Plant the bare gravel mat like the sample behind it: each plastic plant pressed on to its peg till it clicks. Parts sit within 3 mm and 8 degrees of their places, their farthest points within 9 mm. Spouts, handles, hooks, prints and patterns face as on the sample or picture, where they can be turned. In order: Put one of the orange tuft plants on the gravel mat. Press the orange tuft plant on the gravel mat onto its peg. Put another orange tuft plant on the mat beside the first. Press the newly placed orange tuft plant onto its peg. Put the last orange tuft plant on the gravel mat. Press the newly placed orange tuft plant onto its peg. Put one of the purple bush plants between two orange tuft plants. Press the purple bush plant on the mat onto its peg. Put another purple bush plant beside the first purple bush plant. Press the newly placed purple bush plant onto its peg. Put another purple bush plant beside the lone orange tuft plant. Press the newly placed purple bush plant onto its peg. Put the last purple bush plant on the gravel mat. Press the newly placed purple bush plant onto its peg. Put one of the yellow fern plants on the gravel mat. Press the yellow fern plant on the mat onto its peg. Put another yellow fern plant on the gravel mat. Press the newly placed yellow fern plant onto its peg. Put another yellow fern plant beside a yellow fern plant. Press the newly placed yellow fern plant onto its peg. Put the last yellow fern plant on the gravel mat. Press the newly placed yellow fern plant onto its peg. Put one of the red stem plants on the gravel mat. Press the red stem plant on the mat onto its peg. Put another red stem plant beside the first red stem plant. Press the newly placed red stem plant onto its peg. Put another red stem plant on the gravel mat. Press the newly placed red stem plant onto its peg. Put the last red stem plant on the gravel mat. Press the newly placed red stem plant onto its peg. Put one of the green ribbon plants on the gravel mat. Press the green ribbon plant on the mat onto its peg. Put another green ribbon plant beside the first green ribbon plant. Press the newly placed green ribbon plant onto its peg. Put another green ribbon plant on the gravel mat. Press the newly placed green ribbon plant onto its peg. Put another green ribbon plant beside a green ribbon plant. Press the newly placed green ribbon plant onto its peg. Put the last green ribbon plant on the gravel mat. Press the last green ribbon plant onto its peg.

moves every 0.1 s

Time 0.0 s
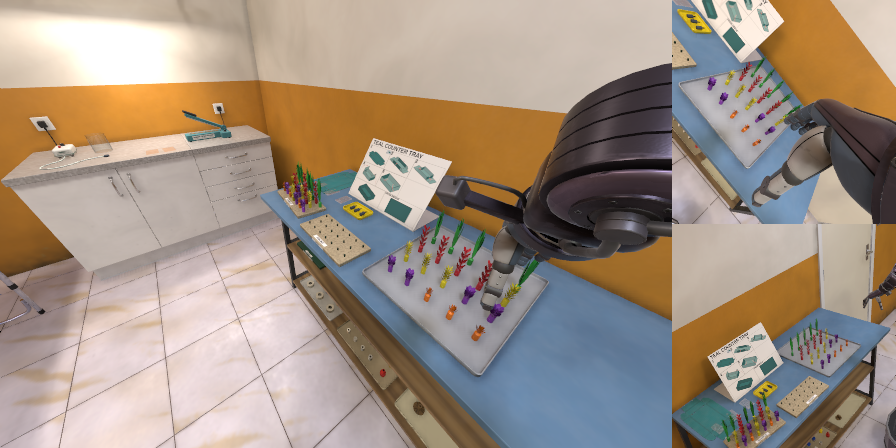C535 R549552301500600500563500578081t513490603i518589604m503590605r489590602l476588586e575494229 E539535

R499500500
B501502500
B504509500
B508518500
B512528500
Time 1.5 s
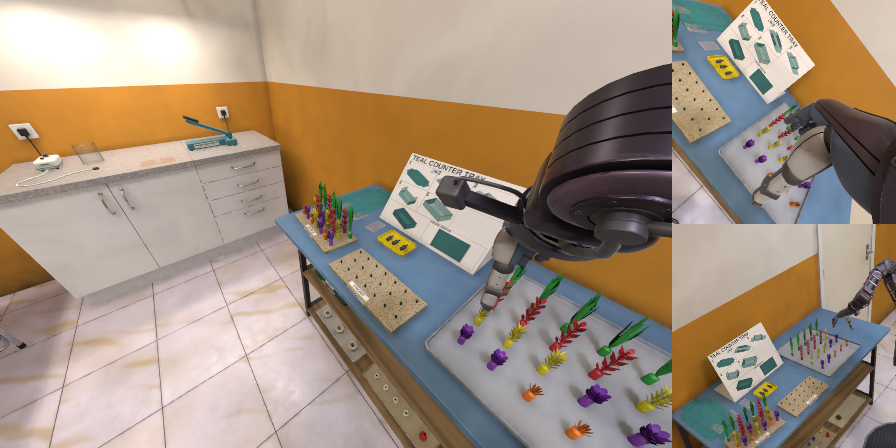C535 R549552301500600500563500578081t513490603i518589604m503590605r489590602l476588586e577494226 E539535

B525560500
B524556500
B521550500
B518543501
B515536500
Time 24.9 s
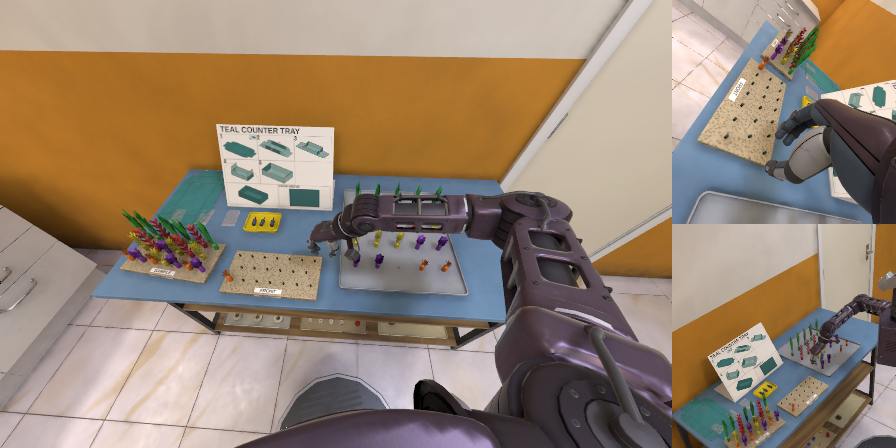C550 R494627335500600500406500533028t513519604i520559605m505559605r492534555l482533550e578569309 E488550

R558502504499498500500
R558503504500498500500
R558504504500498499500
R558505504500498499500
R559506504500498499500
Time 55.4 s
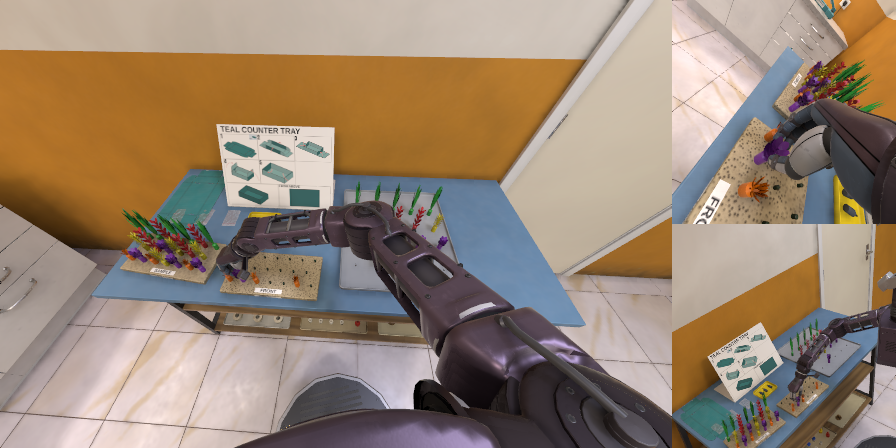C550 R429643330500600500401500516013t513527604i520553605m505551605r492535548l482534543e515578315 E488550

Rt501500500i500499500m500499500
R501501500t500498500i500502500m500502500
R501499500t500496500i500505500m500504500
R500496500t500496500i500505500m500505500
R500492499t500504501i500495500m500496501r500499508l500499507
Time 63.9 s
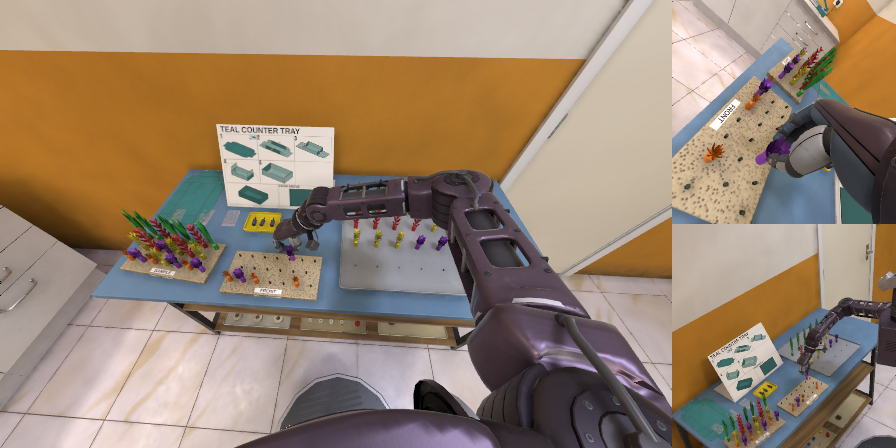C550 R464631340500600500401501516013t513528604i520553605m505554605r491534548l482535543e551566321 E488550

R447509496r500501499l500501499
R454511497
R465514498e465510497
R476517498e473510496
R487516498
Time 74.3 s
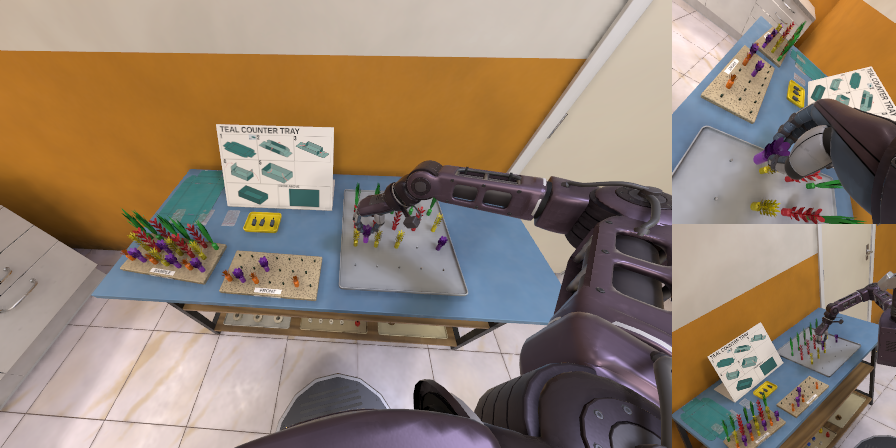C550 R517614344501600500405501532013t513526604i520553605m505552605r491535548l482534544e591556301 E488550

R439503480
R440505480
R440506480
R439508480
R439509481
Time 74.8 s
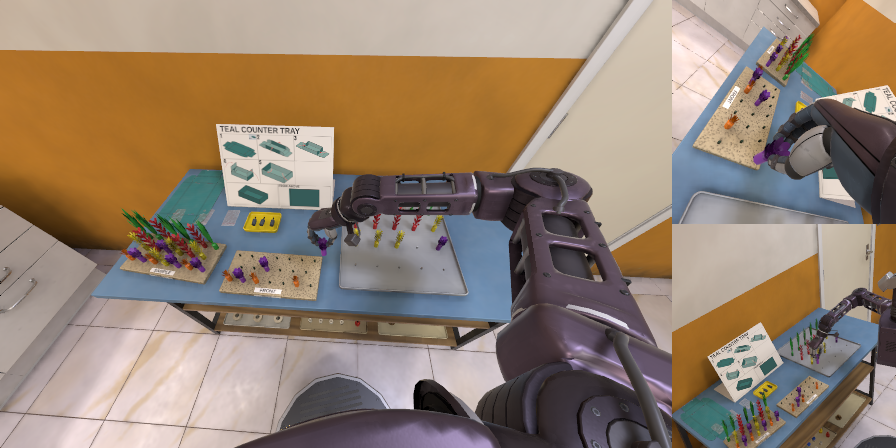C550 R487617335501600500405501532013t513526604i520553605m505552605r491535548l482534544e573560314 E488550

R442513481e451513519
R446515482
R454517484
R462519487
R476522492
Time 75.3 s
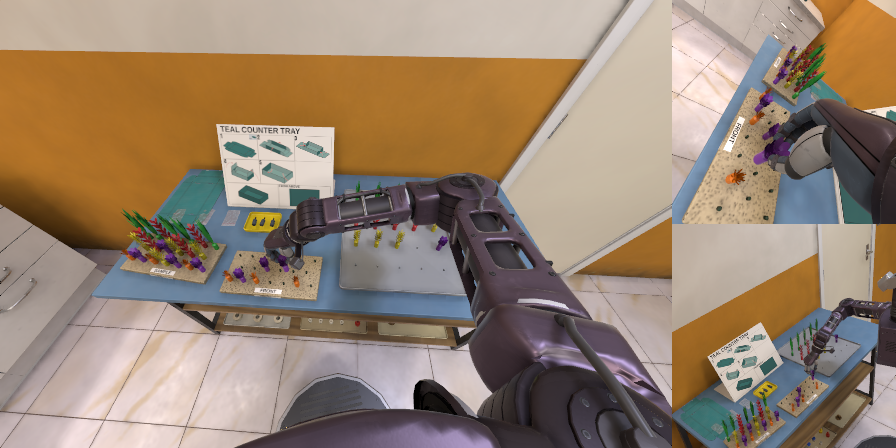C550 R463625328501600500405501532013t513526604i520553605m505552605r491535548l482534544e551568321 E488550

R487526495
R495528498
R498528498
R500523499
R500516499
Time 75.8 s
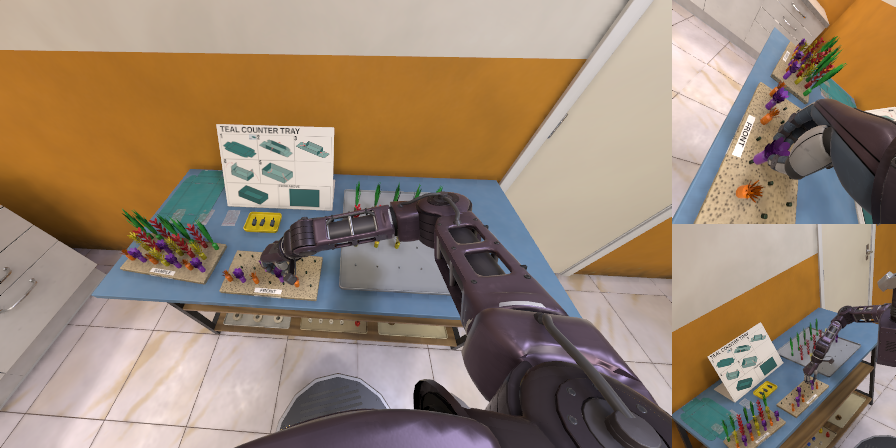C550 R460637327500600500405500532013t513526604i520553605m505552605r491535548l482534544e547577319 E488550

R500508499
R499503499
hold
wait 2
R499501499
R498503499
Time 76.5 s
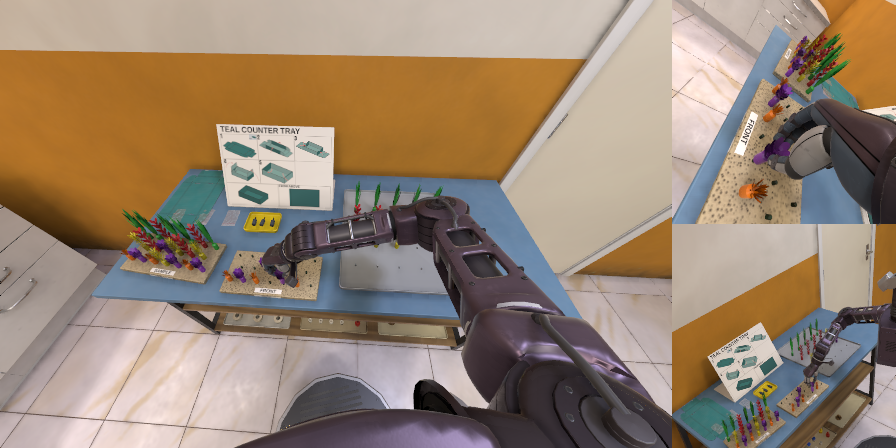C550 R460640327500600500405500533013t513526604i520553605m505552605r491535548l482534544e547578318 E488550

R498506499
R499508499
R500506499
R499503499t502511497m500493497r500501499l500501499
hold
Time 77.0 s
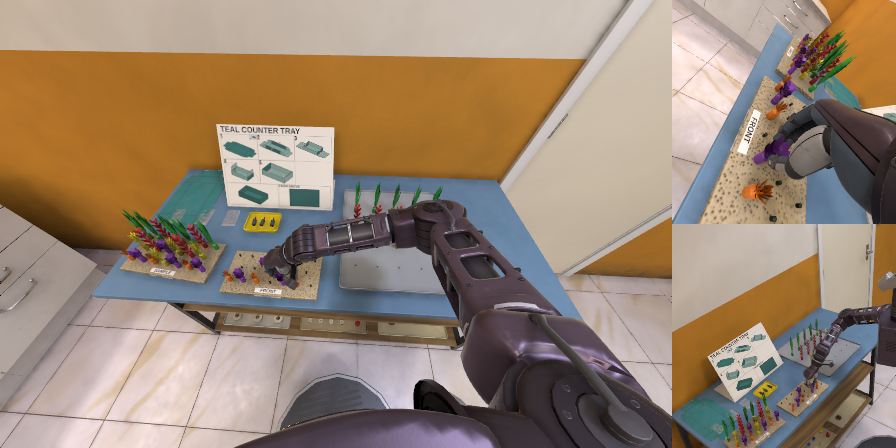C550 R460642327500600500405500533013t513526604i520553605m505552605r491535547l482535543e546580318 E488550

R499500499
hold
R500500499t500506498i500497499m500497498
R500502499t499500500i500499500m500500501
Rt500498500i500502500m500502500
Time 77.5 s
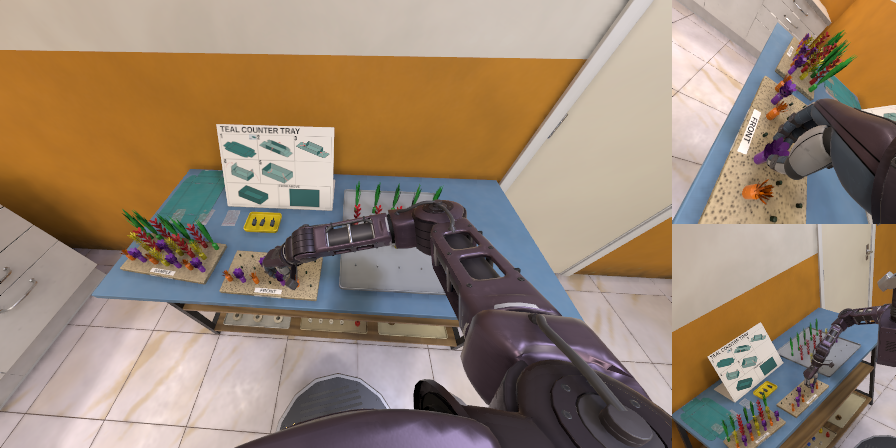C550 R460643327500600500405500533015t514525604i520553605m506552605r491536547l482535543e546580318 E488550

Rt500496500i500505500m500504500
R500497499t500494500i500507500m500508499r500500501l500499502
R500494499i500505500r500499503
R500489499t499505500i500496500m500495500r500498509l501498507e502491503
R500485498t499506500i500495500m500496500l501498506e502489504
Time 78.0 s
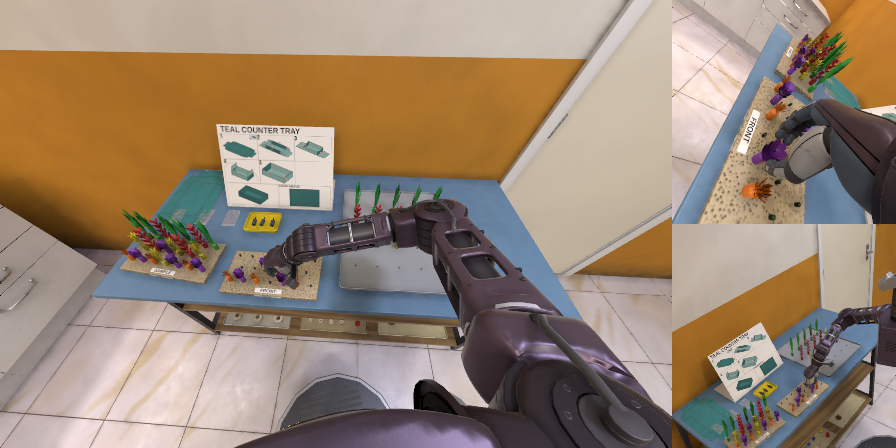C550 R460641327500600500405500533026t513520604i520558605m506559605r491534550l482534545e547579318 E488550

R500486498i500495500m500495500e503490503
R499490498t500505500i500495500m500495500
Ri500495500
R499499499t500504500i500495500m500495500
R499501499t500504500i500495500m500496500
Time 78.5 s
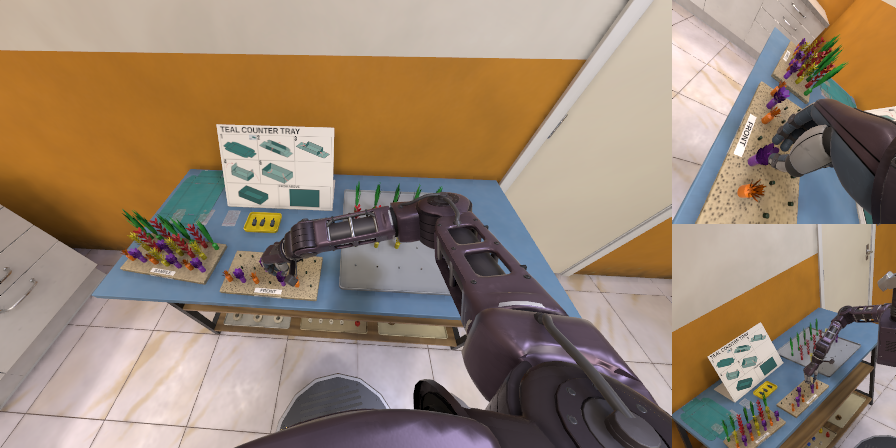C550 R460637326500600500405500533009t513528604i520550605m506550605r491534556l482533550e547576319 E488550

R500503499t500502499i500498499m500498499
R500506499t501507498i499496499m500496499r500500498l500500499
R499509499t500501500i500499500m500499500r500500499l500501500
R499511499t500505498i499497499m500497499r500500499l500500499
R499513498t501508497i499496499m499496498r500500498l500500498
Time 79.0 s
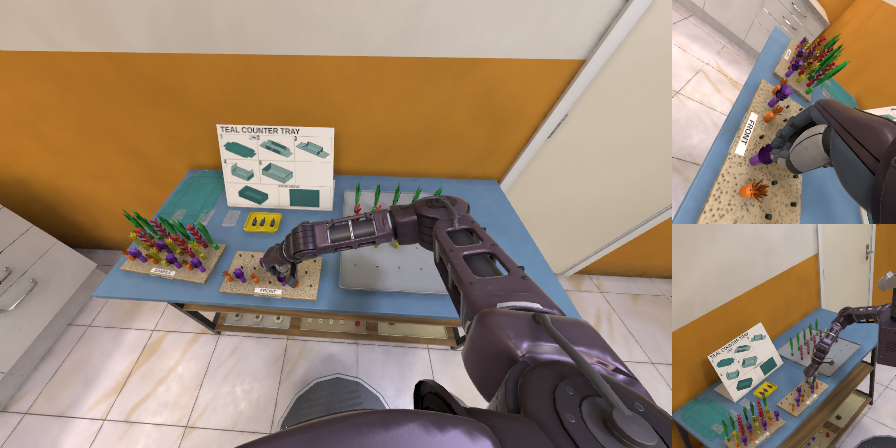C550 R460640327500600500405500533000t513533603i519544604m505545604r491534555l482533549e547578319 E488550

R501514498t501510496i499496499m499496498l501500498
R502514498t501506499i500499500m500499500r500500498l501500498
Rt501504499r500500498l501501498
Ri501500500m500501501r500500498
Rr500501498
R501513499
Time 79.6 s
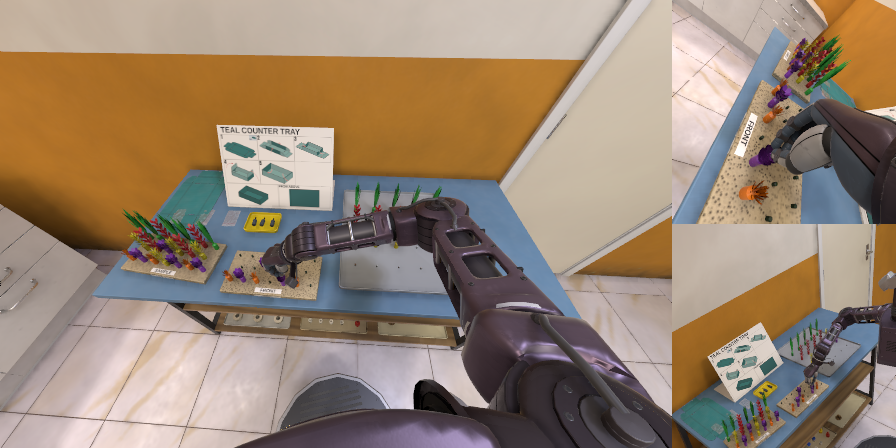C549 R459640327499600501405499533000t513534603i519544604m505543604r492534551l483534546e546579319 E488550

R501507499
R502499498499500499500m500501500
R503490499t500499500i500503501m500504501r500500501l500500501
R506482500t500490501i501510501m501511501r500500502l500499502
R518475504500501500500t499485502i501514501m501514501l500499503
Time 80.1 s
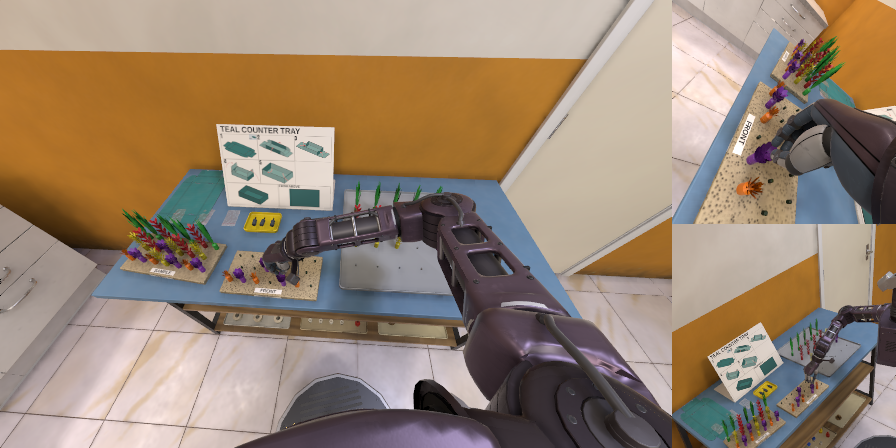C550 R462635327500600500405500533007t513530603i520549605m505550605r492534552l482533547e548576319 E488550

R532474507500502500500t500486502i500513501m500512501r500500502l500499503e532477500
R546476511500503500500t500492501r500500502
R553481513500503500500m500503500
R557487514500504499500r500500502
R558491515500504499500
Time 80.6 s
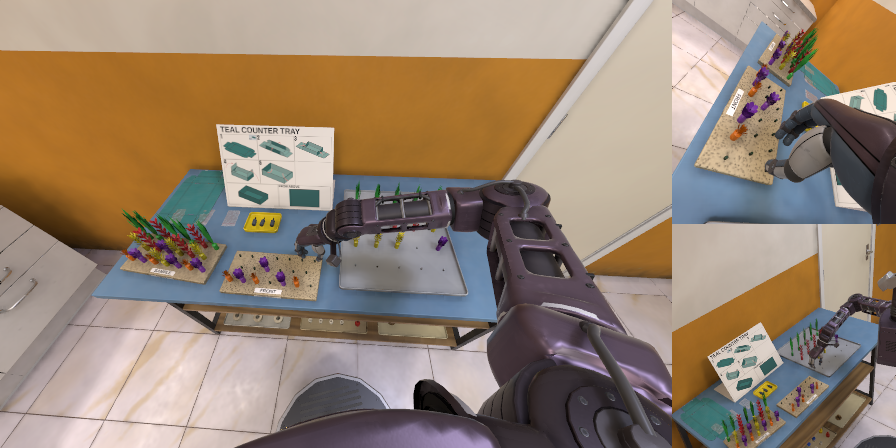C550 R485626333500600500407500538027t513520605i520560605m505559605r492534555l482533550e569567315 E488550

R558494515500503499500
R559495515500503500500
R558496515500503500500e539486473
R559498515500504500500e535487472
R559500515500504499500e531489472
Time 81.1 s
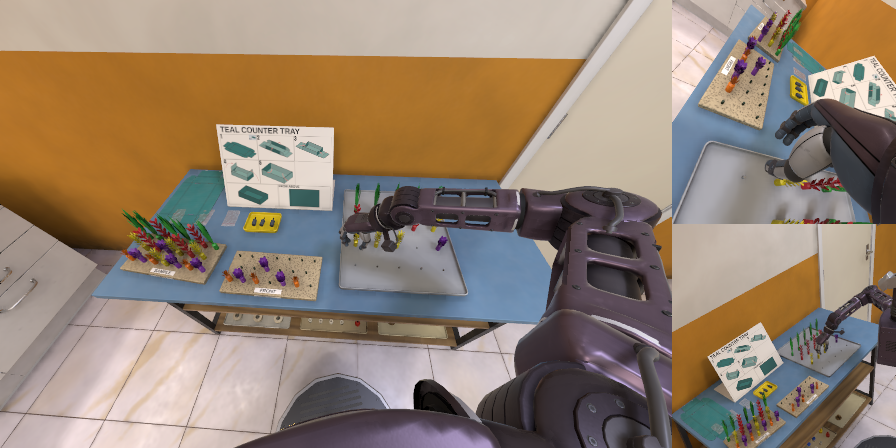C550 R514624340499600500410499543027t513520605i520560605m505560605r492534555l482533550e589560302 E488550

R559501515500504499500
R558502515500503499500
R558503515500503500500
R558504515500503500500
R559506515500504500500
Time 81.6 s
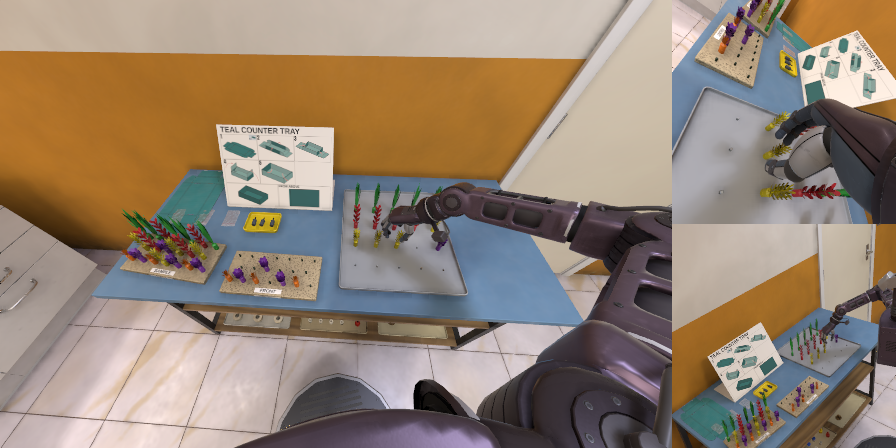C550 R543626348499600500413499548027t513520605i520560605m505560605r492534555l482533550e600558289 E488550

R558507516500504499500
R557508515500504499500
R558510515500503499500
R556511514500503499500
R550513513500503499500
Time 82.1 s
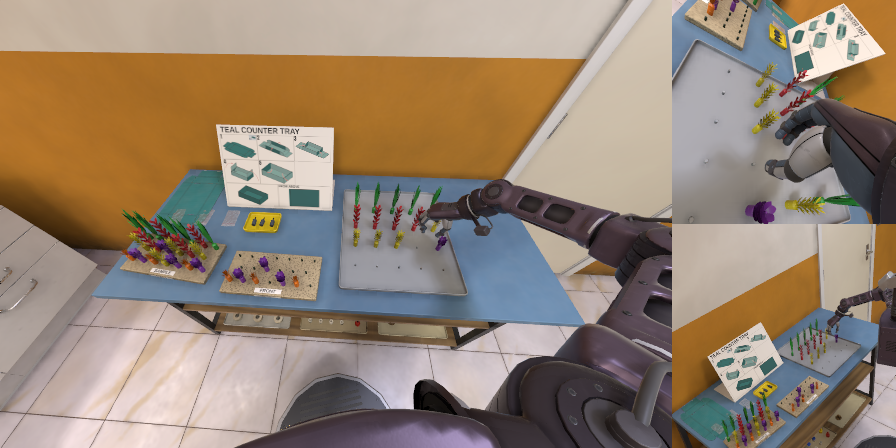C550 R572630355500600500416500554027t513520605i520560605m505560605r492534555l482533550e603560285 E488550

R543514511e494507508
R534515509501502500500e493508509
R525515507
R515514504
R506512501500500499500
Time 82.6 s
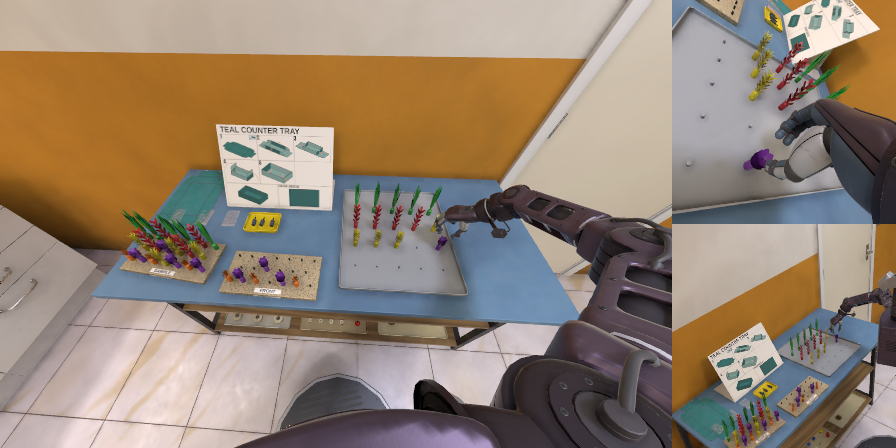C550 R585638359499600500417499556027t513520605i520560605m505560605r492534555l482533550e600565289 E488550

R501507500
hold
hold
hold
R499506498
R500513498
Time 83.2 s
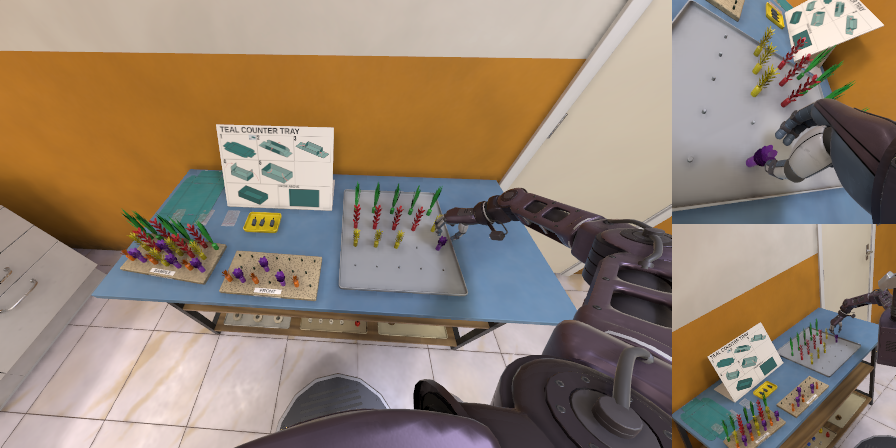C550 R585640359500600500417500556027t513520605i520560605m505560605r492534555l482533550e599566289 E488550

R499517498
R499515499t500506500i500494500m500495500
R499511499
R499506499t500506500i500494500
R499502500t500505500i500495500m500495500
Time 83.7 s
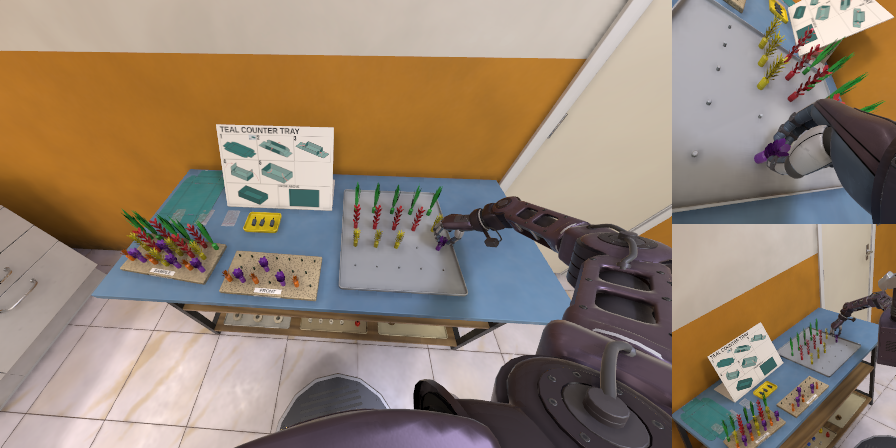C550 R586646359500600500417500556017t513525605i520554606m505555605r492534555l482533550e597570291 E488550

Rt500502499i500498499m500499500
Rt500507498i500497499m500498499r500500499l500500499
R499498499t501510496i499496498m500497498r500500497l501500498
R499491499
R497482498t501510497i499494498m500496498l501500498
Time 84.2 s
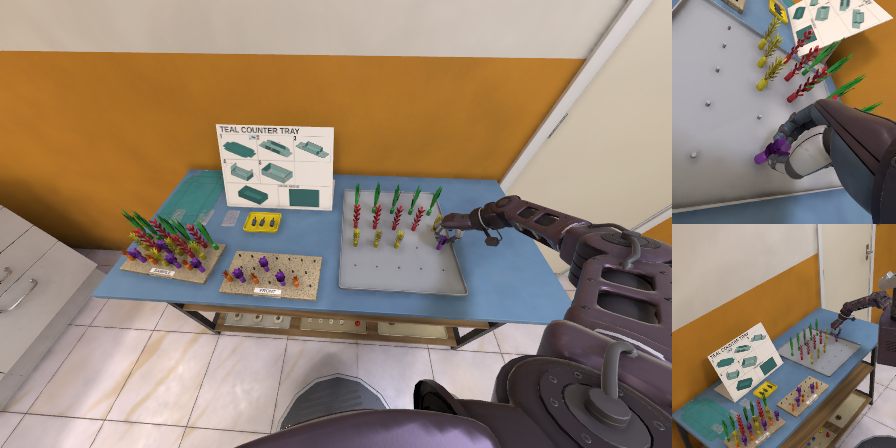C550 R585645359500600500417500556014t513527604i520554605m506554605r492534553l483533548e597570291 E488550

R489473496500499500500m499495499r500500498l500500498
R478470492500498500500r500500498l500500498
R464471488500496500500r500500498l500500498
R453475484500495500500t501511497i499493498m500495498r500500498l500500498e509482491
R445480482500494500500t501512496r500500498
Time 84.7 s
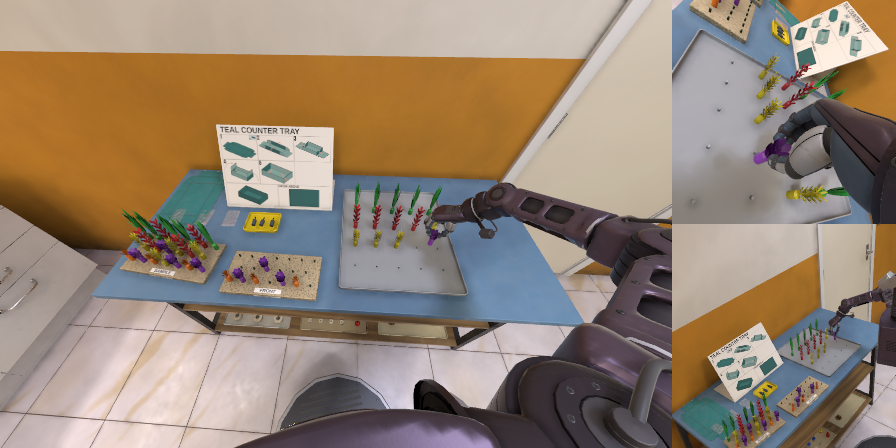C550 R571632354500600500414500551014t513527604i520553605m505553605r492534550l482533545e602562285 E488550

R443485481500493500500r500500498l500501498
R442489480499493501500r500501498
R442491481499493501500
R442494481500493501500
R440496480500493500500e490498516
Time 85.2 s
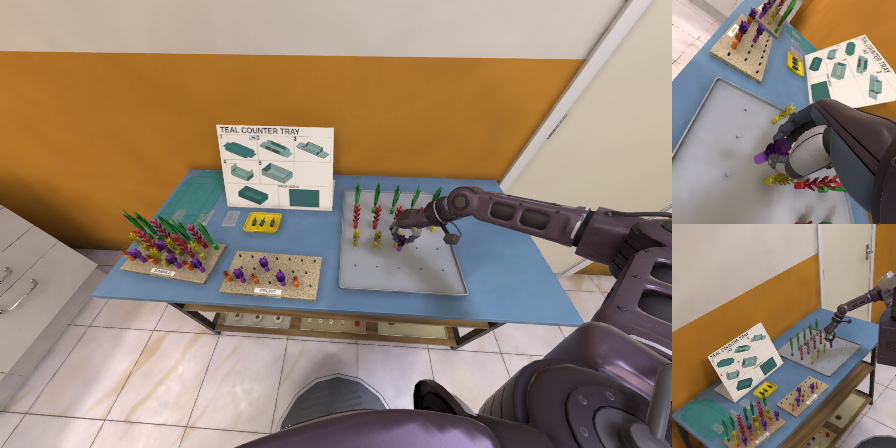C550 R543628345500600500409500541014t513527604i520553605m505553605r492535548l482534543e601559287 E488550

R440498480500493500500m500494497r499501499l500501499e486498521
R441499480500493500500
R441501480500493500500
R441501480499493501500
R442504480499493501500
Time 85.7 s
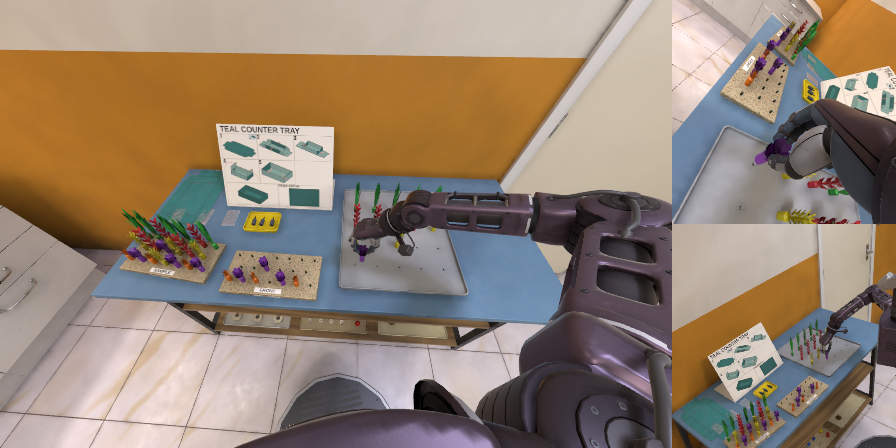C550 R515627336500600500404500529014t513527604i520553605m505553604r491536547l482535543e592559299 E488550

R442505480500493500500
R442508481500494500500
R443509481500494500500
R449512483500494501500e462514521
R457514485500495501500e465514516
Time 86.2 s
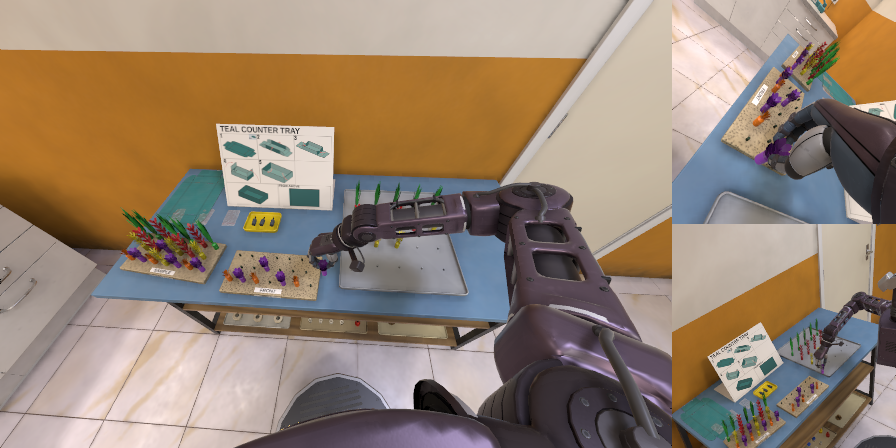C550 R488632328500600500402500519014t513527604i520553605m505553604r491536547l482535543e575566312 E488550

R467516488500496500500
R476517491
R486515494501498500500
R494512497
hold
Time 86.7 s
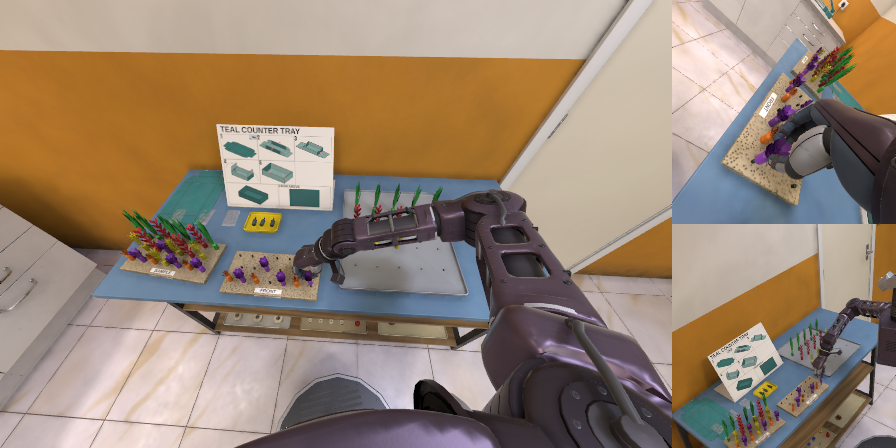C550 R480639325500600500401500515014t513527604i520553605m505553604r491536547l482535543e565572315 E488550

R500503499
R499500499
hold
hold
R499501499
R499502499
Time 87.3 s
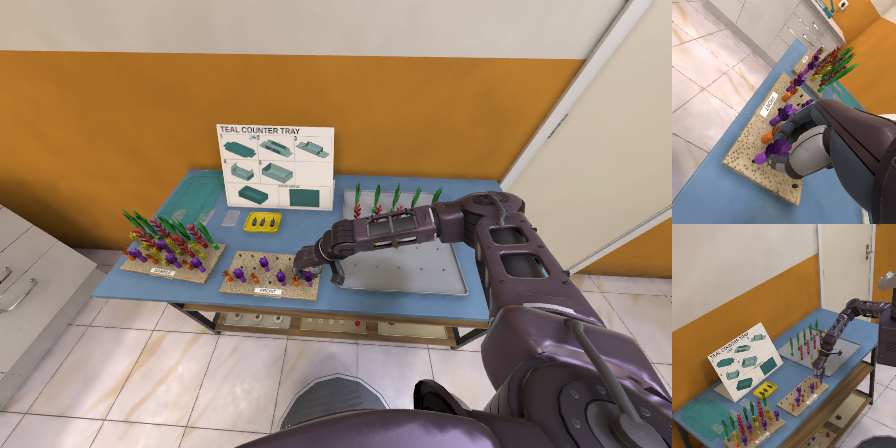C550 R480640325500600500401500515014t513527604i520553605m505553604r491536547l482535543e565573315 E488550

R499506498
R499508498
R499507499
hold
hold
R500500499
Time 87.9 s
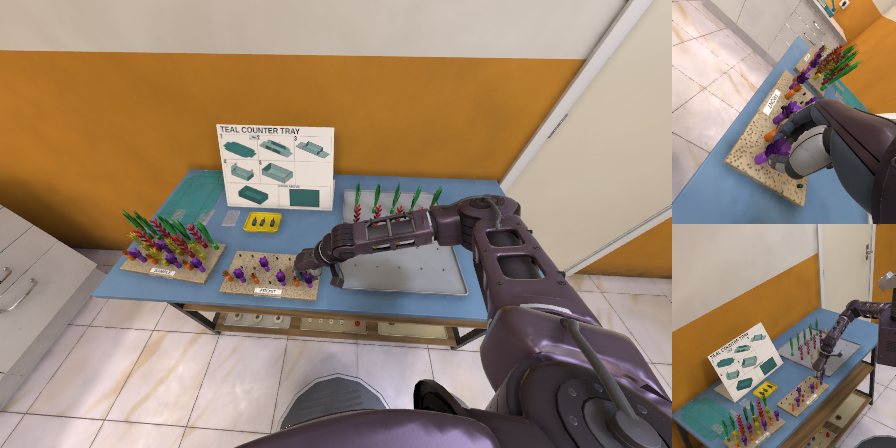C550 R480643325500600500401500515014t513527604i520553605m505553604r491536547l482535543e564574315 E488550

hold
R500501499t500506498i499496499m500497499
R499502500t500500499i500499500m500499500
R499503500t500498500i500502500m500502500
R499501500t500496500i500505500m500505500
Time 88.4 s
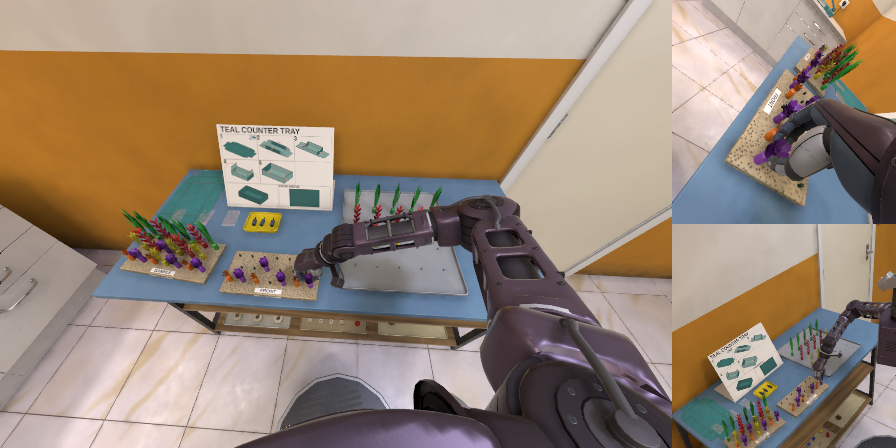C550 R480643325500600500401500516016t513525604i520553605m505554605r491536547l482535543e564575315 E488550

R500497500
R500493500t500497500
R500488499t500504501i500496501m500496501r500498508l501498508
R500485498t500504501m500496501
R501486497i500495500m500496500
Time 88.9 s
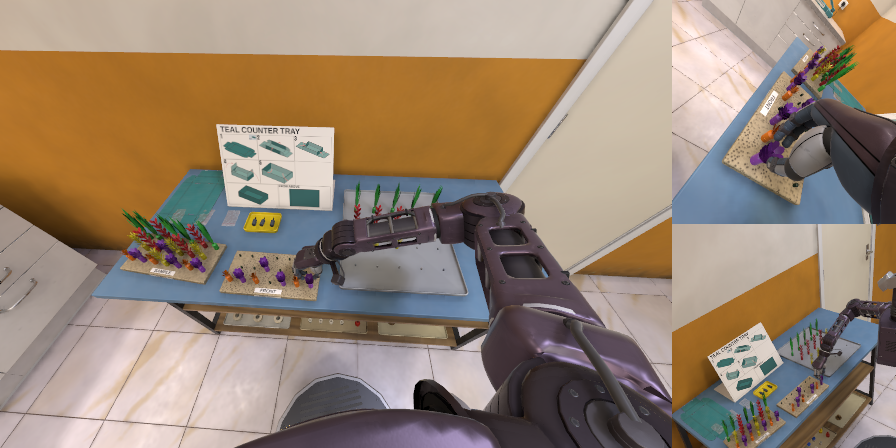C550 R480640325500600500401500516018t513524605i520555606m505555605r491534553l482533548e565573315 E488550

R500491498t500505500i500492499m500495500l500500502
R499495499t500505500m500495500
Rt500505500m500495500
R499501499t500502499i500499499m500499499
R499503499t500507498i499497499m500497499r500500499l500500499
